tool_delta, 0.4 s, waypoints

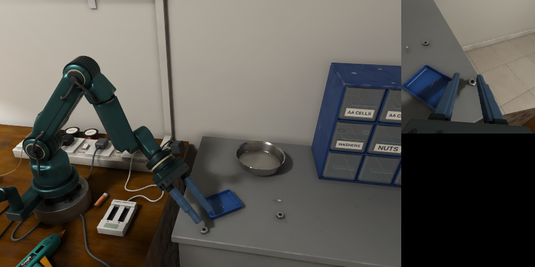R 2 534 504, 63 60 -49, -61 1 -79, 34. Camera 579, 0 53 85, 100 0 0

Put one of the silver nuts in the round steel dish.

R498511502500500499500
